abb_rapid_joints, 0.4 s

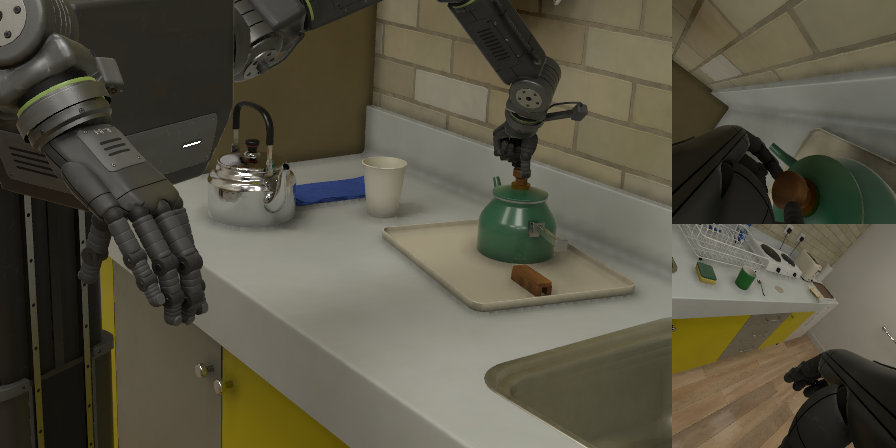R joints 22 90 -1 119 -98 76 -150, 446 -390 336, 0 0 -100, 100 0 0, 81, tips 13 -10 103, 18 89 104, 3 90 105, -11 90 102, -24 88 86. L joints -40 123 -36 74 113 -44 114, 261 738 139, 0 1 -100, 59 -80 0, 14, tips 15 -21 91, 14 -57 91, 5 -37 53, -8 -34 48, -18 -34 44. Torso joints 849. Base. Camera 946 -930 626, -50 80 -31, 84 54 4
T_ROB_R: MoveAbsJ [22.1,89.9,-1.4,119.3,-98.2,76.0,-149.6], vmax, fine, tool0;
T_ROB_R: g_MoveTo 80.6;
T_ROB_R: Set_thumb [12.5,-10.4,103.3];
T_ROB_R: Set_index [17.7,89.0,104.3];
T_ROB_R: Set_middle [3.3,89.6,105.3];
T_ROB_R: Set_ring [-10.5,89.9,102.2];
T_ROB_R: Set_little [-23.7,87.8,85.8];
T_ROB_L: MoveAbsJ [-40.3,123.5,-36.2,73.9,112.7,-43.8,114.3], vmax, fine, tool0;
T_ROB_L: g_MoveTo 13.7;
T_ROB_L: Set_thumb [15.1,-20.8,90.6];
T_ROB_L: Set_index [14.3,-56.9,91.0];
T_ROB_L: Set_middle [5.4,-37.4,53.0];
T_ROB_L: Set_ring [-8.3,-34.3,48.3];
T_ROB_L: Set_little [-18.1,-33.9,43.6];
Set_torso [848.9];
Set_base [0.0,0.0,0.0];

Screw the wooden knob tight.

T_ROB_R: MoveAbsJ [26.7,85.9,-3.3,119.3,-100.3,80.2,-150.0], vmax, fine, tool0;
T_ROB_L: MoveAbsJ [-35.4,124.7,-44.1,81.7,100.5,-27.1,109.9], vmax, fine, tool0;
T_ROB_L: g_MoveTo 0.1;
T_ROB_L: Set_thumb [16.9,-46.2,77.7];
T_ROB_L: Set_index [19.4,-33.3,76.8];
T_ROB_L: Set_middle [5.4,-37.4,53.1];
T_ROB_L: Set_ring [-8.4,-34.2,48.5];
T_ROB_L: Set_little [-18.0,-34.6,42.8];
Set_base [0.1,0.0,0.0];
